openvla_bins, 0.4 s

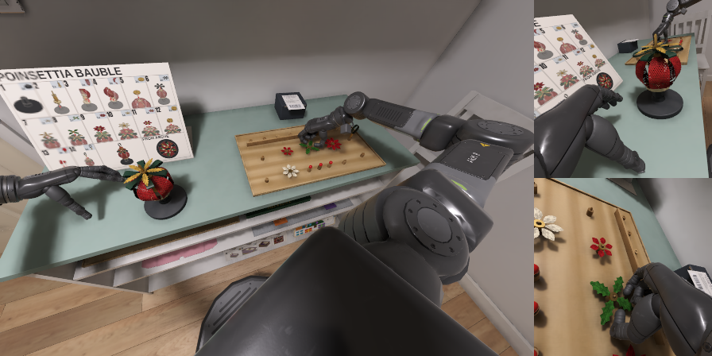R 174 -134 727, -7 60 80, -93 -33 17, 14, tips 17 25 106, 17 65 108, 6 43 75, -10 40 66, -21 39 60. L -444 49 483, 48 53 70, -48 82 -30, 96, tips 15 12 123, 21 -106 124, 4 -106 125, -13 -107 122, -28 -104 102. Base. Head -43 49. Camera 1307, 7 -60 -80

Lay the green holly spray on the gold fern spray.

128 128 128 128 128 128 13 128 132 128 128 123 128 128 128 128 128 128 128 128 128 128 128 128 128 128 128 128 255 128 128 128 128 128 128 128 128 128 128 128 128 128 128 128 128 128 128 128 128
